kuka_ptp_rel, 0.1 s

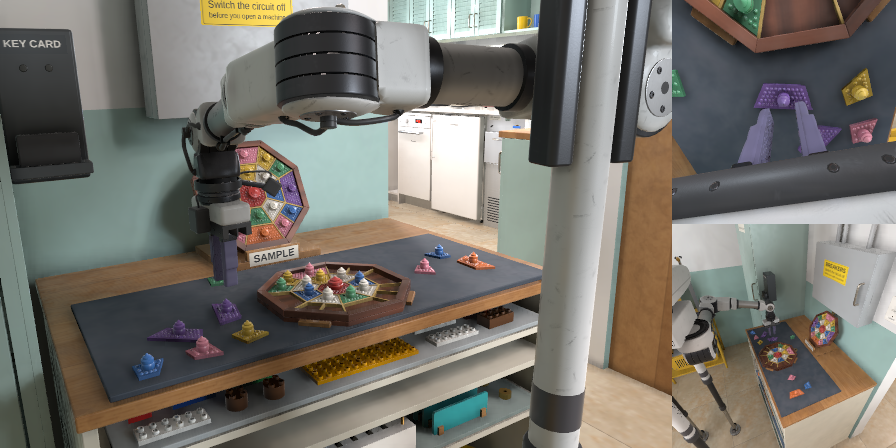R joints -100 96 103 96 85 77 78, 556 430 74, 0 0 -100, -95 -31 0, 25. Torso joints 648. Base. Camera -309 513 365, 93 -29 -24, -30 -95 -3

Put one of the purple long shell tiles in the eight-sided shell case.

PTP_REL {A1 0.17, A2 -0.37, A3 0.41, A4 -0.23, A5 0.36, A6 -0.37, A7 0.00}
